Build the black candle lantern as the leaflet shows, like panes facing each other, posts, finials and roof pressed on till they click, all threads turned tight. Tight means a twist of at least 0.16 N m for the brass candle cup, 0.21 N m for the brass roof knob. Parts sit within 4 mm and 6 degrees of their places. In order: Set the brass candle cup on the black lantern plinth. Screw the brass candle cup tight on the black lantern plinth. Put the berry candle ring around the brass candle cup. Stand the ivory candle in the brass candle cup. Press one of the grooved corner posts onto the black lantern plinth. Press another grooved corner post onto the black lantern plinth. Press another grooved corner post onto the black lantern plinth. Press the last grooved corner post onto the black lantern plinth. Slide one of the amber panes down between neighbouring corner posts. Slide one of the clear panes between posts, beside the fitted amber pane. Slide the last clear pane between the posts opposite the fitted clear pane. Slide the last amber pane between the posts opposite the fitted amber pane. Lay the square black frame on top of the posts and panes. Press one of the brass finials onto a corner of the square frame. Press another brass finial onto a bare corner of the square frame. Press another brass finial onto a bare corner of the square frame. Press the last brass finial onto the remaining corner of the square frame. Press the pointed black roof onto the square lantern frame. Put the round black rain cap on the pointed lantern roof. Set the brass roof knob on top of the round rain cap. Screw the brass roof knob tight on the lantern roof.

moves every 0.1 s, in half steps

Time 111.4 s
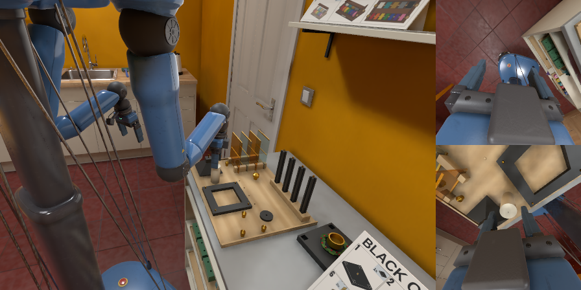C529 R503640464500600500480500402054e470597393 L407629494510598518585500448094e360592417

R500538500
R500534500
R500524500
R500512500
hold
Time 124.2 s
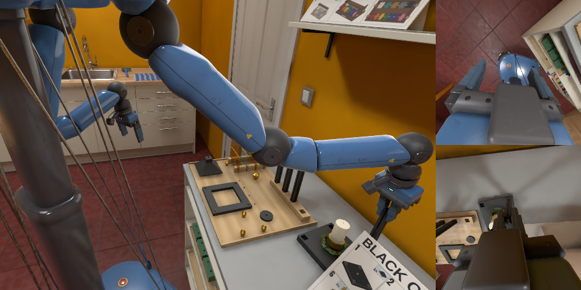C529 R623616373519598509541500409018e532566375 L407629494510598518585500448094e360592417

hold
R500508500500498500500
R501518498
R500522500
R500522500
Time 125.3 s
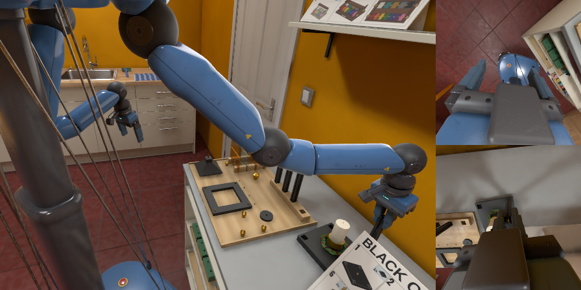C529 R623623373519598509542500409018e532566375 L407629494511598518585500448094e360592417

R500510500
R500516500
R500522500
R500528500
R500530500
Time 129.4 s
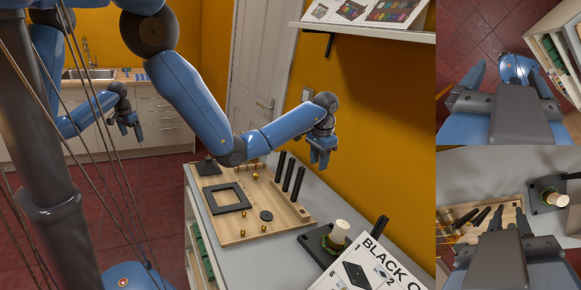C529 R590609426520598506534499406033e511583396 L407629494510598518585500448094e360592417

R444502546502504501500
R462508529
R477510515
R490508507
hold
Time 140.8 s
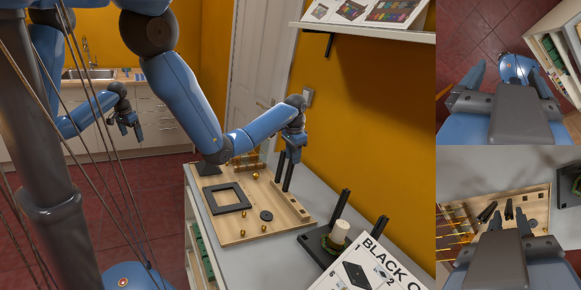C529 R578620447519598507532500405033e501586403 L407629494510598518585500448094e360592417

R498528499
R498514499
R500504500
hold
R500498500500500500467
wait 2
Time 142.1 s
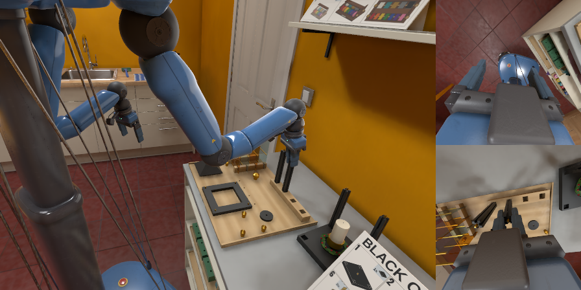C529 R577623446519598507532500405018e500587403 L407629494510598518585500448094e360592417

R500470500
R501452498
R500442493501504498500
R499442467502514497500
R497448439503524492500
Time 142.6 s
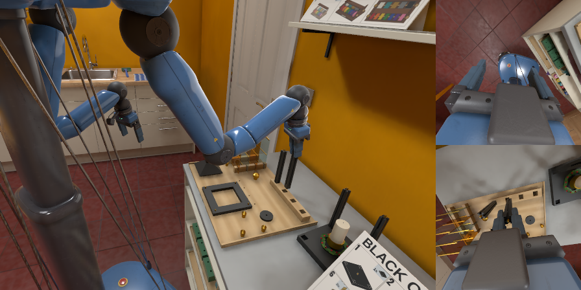C529 R578609442522597507525501403018e502586403 L407629494510598518585500448094e360592417

R495466422504530491500
R490482414506534492500
R485488411506534492500
R482488413504534491500
R478488418504536491500
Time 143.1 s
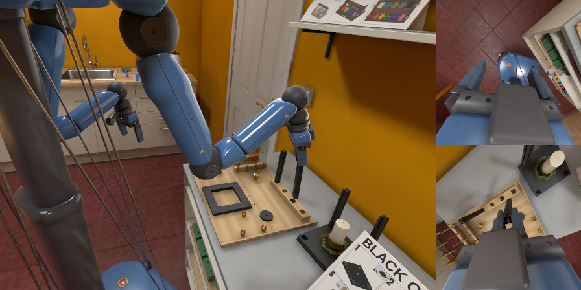C529 R574604418532595503494505400018e494592393 L407629494510598518585500448094e360592417

R478488420506536492500
R482490423506536492500
R487492426505536494500
R494496429504536498500
R502500432503536500500
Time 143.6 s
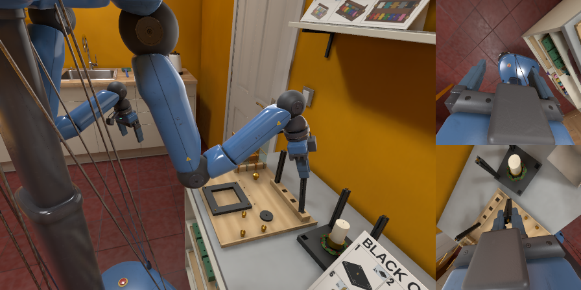C529 R570602399537593497464511407018e486595386 L407629494510598518585500448094e360592417

R512508435503536500500
R523512438503534502500
R532516439503534507500
R540518440501536508500
R548522441503536510500
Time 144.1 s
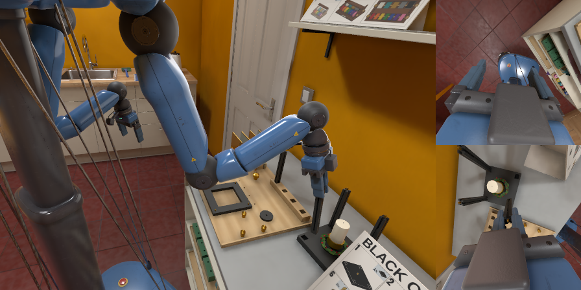C529 R577606382530595487434511425018e492593383 L407629494511598518585500448094e360592417

R553524440502534511500
R552522439501532513500
R547518438501532513500
R538516441502530511500
R530516448501526508500
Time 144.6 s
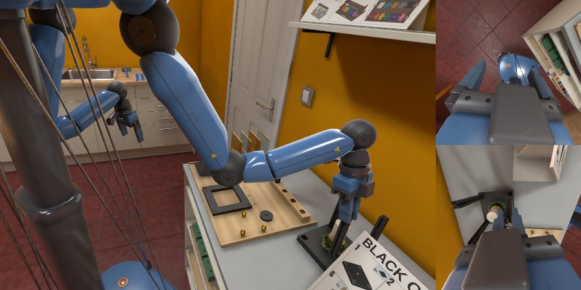C529 R591613365513598482413503450018e509586378 L407629494510598518585500448094e360592417

R520516462501518506500
R509514477500510503500
R501508491
hold
R499498502
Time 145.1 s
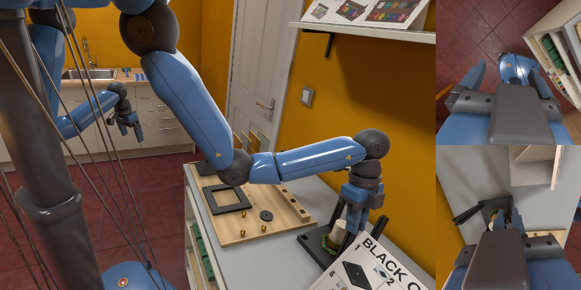C529 R594616359509598482409500458018e513583376 L407629494510598518585500448094e360592417

hold
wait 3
R502498501
hold
hold
hold
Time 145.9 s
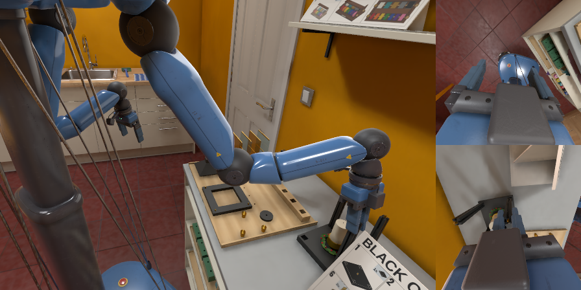C529 R594616359509598482409500458018e513583376 L407629494510598518585500448094e360592417

R501510498
R500520497
R498522499
R499522502
R499520502
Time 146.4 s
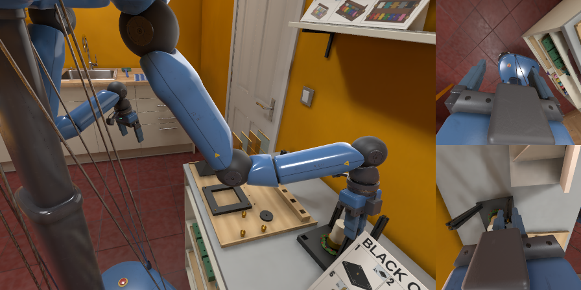C529 R594622359508598482409500458018e512584376 L407629494510598518585500448094e360592417

R500518500
R500510500
hold
hold
hold
R502508501
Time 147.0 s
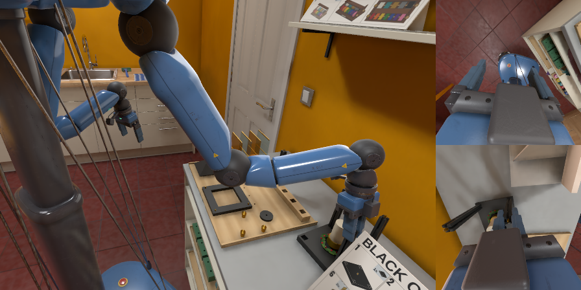C529 R594623359509598482409500458018e511584376 L407629494511598518585500448094e360592417

R502514501
R500518500
R501522498
R501526498
R503526500
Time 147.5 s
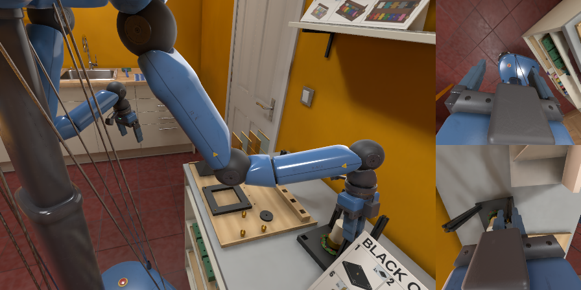C529 R594623359509598481409500458018e512584376 L406629494511598518585500448094e360591417

hold
hold
R500516500
R500506500
R500500500
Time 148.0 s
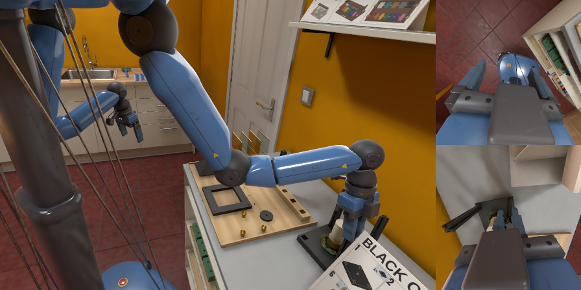C529 R594623359509598481409500458018e511584376 L407629494510598518585500448094e360592417

R500496500
hold
hold
R500498500
R500502500500500500511
hold
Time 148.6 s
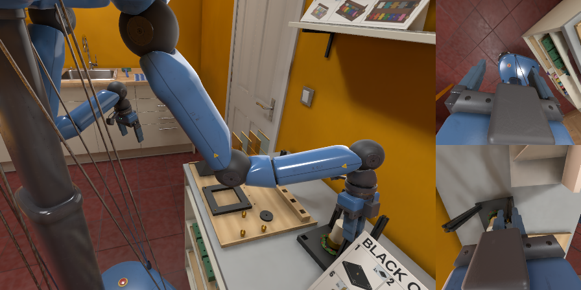C529 R594623359509598481409500458018e511584376 L407629494510598518585500448094e360592417

hold
hold
hold
R500500500
hold
hold
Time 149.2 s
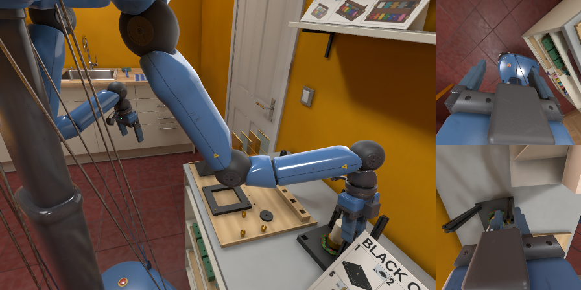C529 R594624359509598481409500458029e511584376 L407629494510598518585500448094e360592417

R500486500
R500472500
R500456500
R501446506
R505452528502490501500
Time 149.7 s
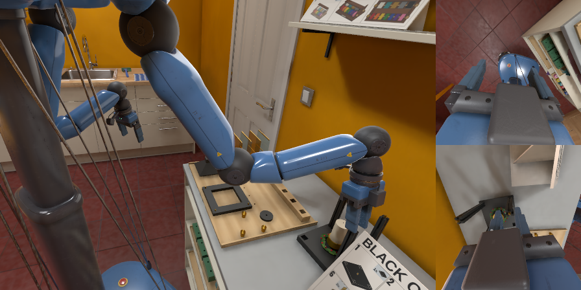C529 R594613360509598482410500457029e513583376 L407629494510598518585500448094e360592417

R507464552502478501504
R510478571500470500500
R511492584499466502500
R507498589499466502500
R502500590502464501500
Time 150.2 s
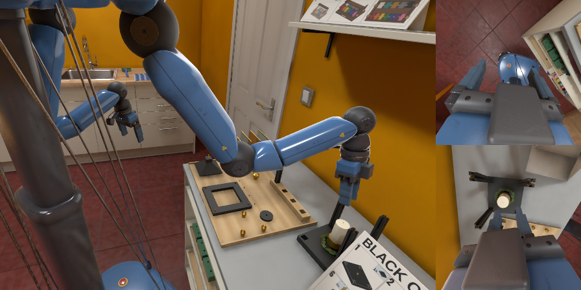C529 R597609382513598485426499432033e515582384 L407629494510598518585500448094e360592417

R500500589502464501500
R496500588500464500500
R493498589501464498500
R490500589503464500500
R487500589502466501500
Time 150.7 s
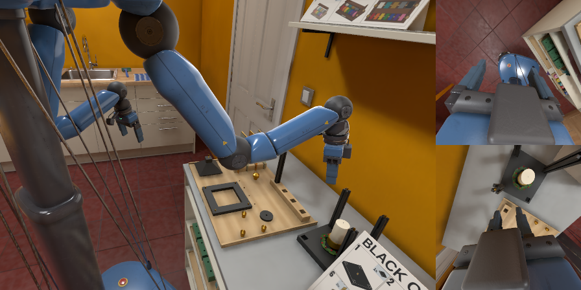C529 R595609406517598491454500411033e513582392 L407629494510598518585500448094e360592417

R483500589500466500500
R478498588500464500500
R477498587500464500500
R474498587501464498500
R471498585503464500500
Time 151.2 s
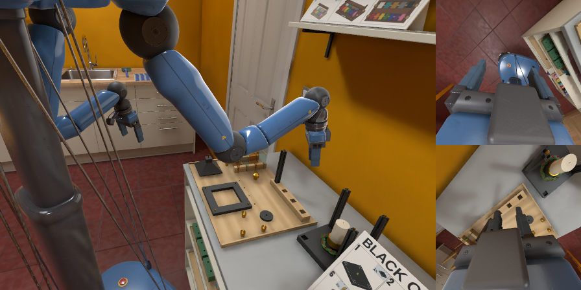C529 R588609431520598497486500401033e510582401 L407629494510598518585500448094e360592417

R465500583502464501500
R463498582500466500500
R460500582500466500500
R457500580501464498500
R459502571501468498500
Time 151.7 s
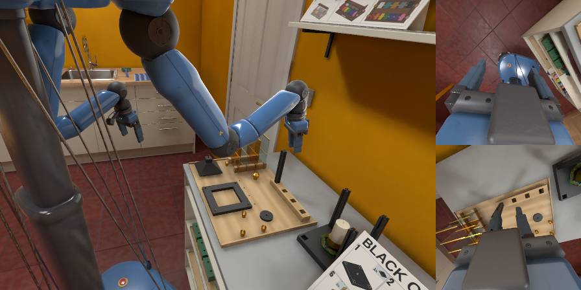C529 R578609453520598504520500402033e506582408 L407629494510598518585500448094e360592417

R466504557500474500500
R475508538500482500500
R484512523500490500500
R493508510500494500500
hold
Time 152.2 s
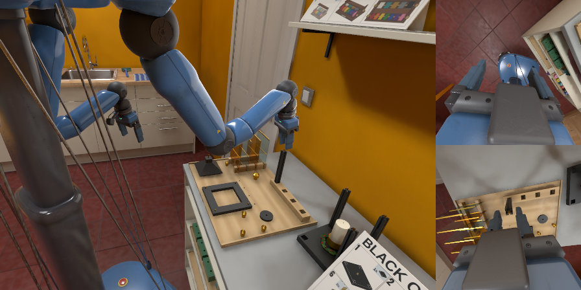C529 R573611461520598506532499405033e503583411 L407629494510598518585500448094e360592417

hold
R500512500
R500524500
R500538500
R500546500
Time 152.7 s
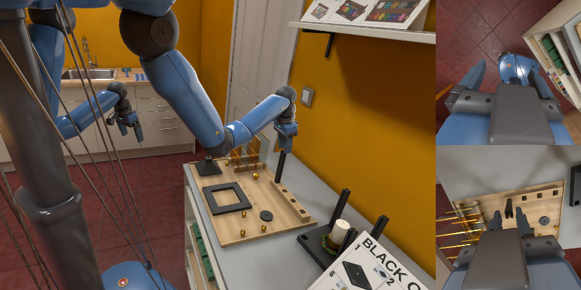C529 R573616461520598506532500405033e502584411 L407629494510598518585500448094e360592417

R500540500
R500528500
R498514499
R498504499
hold
R500498500500500500467
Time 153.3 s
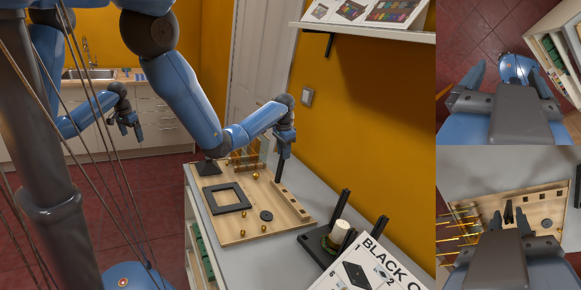C529 R573623461520598506532500405033e500585409 L407629494510598518585500448094e360592417

hold
hold
hold
hold
hold
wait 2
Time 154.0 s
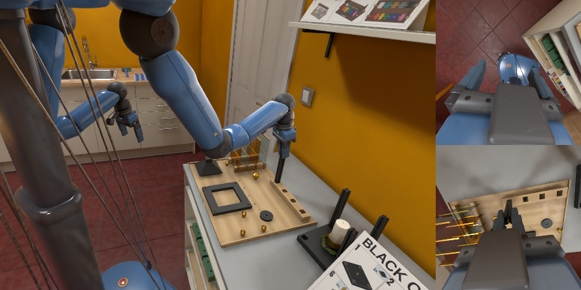C529 R573623461520598506532500405018e500585409 L407629494510598518585500448094e360592417

R500488500
R500474500
R501456498
R503448492
R513456465
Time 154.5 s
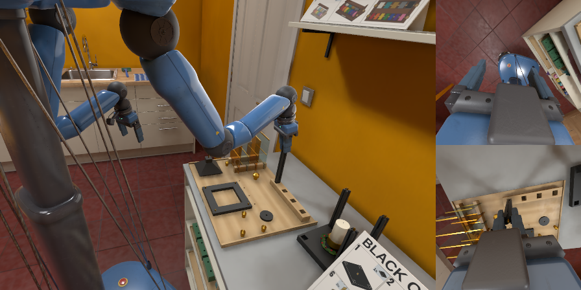C529 R573615461520598506532500405018e502584410 L407629494510598518585500448094e360592417

R525472434502498501500
R530486413500496503500
R530494403
R527498401500498500500
R521498402500496500500
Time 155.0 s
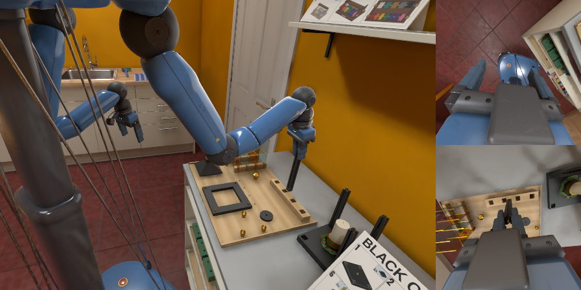C529 R581611438518598508535501406018e504586401 L407629494510598518585500448094e360592417

R515498400497496500500
R510498401497496500500
R507498401500496500500
R504496399501496498500
R496500399500496500500
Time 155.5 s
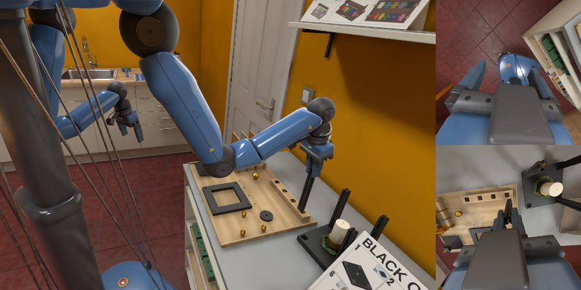C529 R584611410518598508539501408018e503588389 L407629494510598518585500448094e360592417

R493502401498496499500
R489510416498496499500
R489518433498496499500
R492522460
R496522485
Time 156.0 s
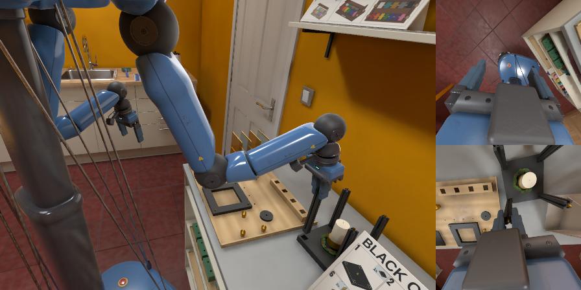C529 R581614390519598509542500409018e498591382 L407629494510598518585500448094e360592417

R500514497500500500500
R500504500
hold
hold
hold
hold
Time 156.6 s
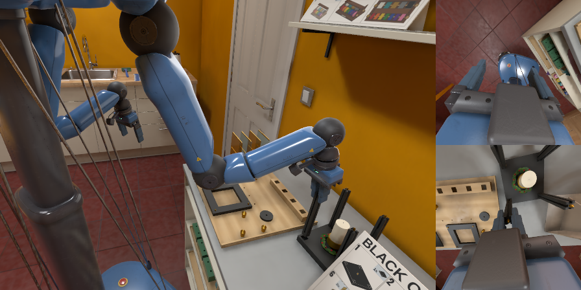C529 R581616389519598509542500409018e497591381 L407629494510598518585500448094e360592417

R500508500
R500518500
R498522499
R501522498
R500520500
